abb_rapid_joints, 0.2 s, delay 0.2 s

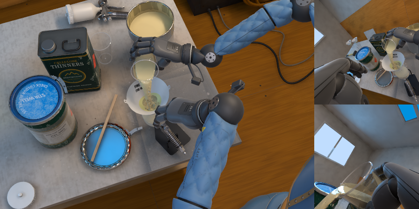R joints 94 32 -116 83 150 38 -36, 725 -121 366, 71 37 -60, 63 5 77, 50, tips 16 11 123, 26 77 124, 6 76 125, -15 79 121. L joints 110 26 -80 108 73 -97 79, 484 63 500, 0 0 -100, -100 0 0, 96, tips 17 13 122, 29 -106 123, 6 -107 125, -18 -107 121. Torso joints 447. Camera 286 466 1482, 26 -38 -89, -89 -45 -6
T_ROB_R: MoveAbsJ [94.1,32.0,-116.4,82.6,149.6,37.9,-36.3], vmax, fine, tool0;
T_ROB_R: g_MoveTo 49.6;
T_ROB_R: Set_thumb [16.5,10.5,123.1];
T_ROB_R: Set_index [26.3,76.9,124.0];
T_ROB_R: Set_middle [5.6,76.3,124.6];
T_ROB_R: Set_ring [-15.4,78.6,120.9];
T_ROB_L: MoveAbsJ [109.8,26.1,-79.7,107.9,73.5,-96.6,79.3], vmax, fine, tool0;
T_ROB_L: g_MoveTo 96.0;
T_ROB_L: Set_thumb [16.9,12.6,122.0];
T_ROB_L: Set_index [29.1,-106.0,123.5];
T_ROB_L: Set_middle [5.6,-106.9,124.6];
T_ROB_L: Set_ring [-18.0,-107.0,121.0];
Set_torso [446.6];

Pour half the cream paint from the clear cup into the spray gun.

T_ROB_R: MoveAbsJ [94.2,32.1,-116.4,82.7,149.8,37.8,-36.4], vmax, fine, tool0;
T_ROB_R: g_MoveTo 34.7;
T_ROB_R: Set_thumb [17.7,29.3,121.4];
T_ROB_R: Set_index [25.3,65.5,122.2];
T_ROB_R: Set_middle [5.6,66.7,122.4];
T_ROB_R: Set_ring [-15.4,76.2,120.7];
